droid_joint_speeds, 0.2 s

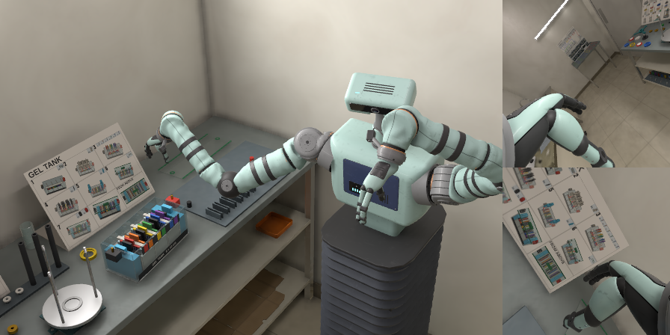R joints 47 44 78 83 -5 -109 22, 244 -782 1041, -16 -5 -99, 13 -99 3, 64, tips 13 2 104, 18 76 106, 3 81 105. L joints 136 74 -81 96 138 -112 90, 454 188 1352, 0 0 -100, -100 0 0, 81, tips 13 10 103, 18 -89 104, 3 -90 105. Torso joints 265. Base. Camera 1497 713 2203, -64 -54 -54, -62 78 -4

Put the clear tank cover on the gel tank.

[-0.24, 0.32, 0.45, 0.06, 0.33, -0.02, -0.36, 0.44, 0.000, 0.022, 0.001, 0.000, -0.033, 0.001, 0.000, -0.036, -0.001, 0.01, -0.01, 0.00, -0.03, 0.01, -0.02, -0.01, 0.00, 0.000, 0.000, 0.000, 0.000, 0.000, 0.000, 0.000, 0.000, 0.000, -0.008, 0.000, 0.000, 0.00]
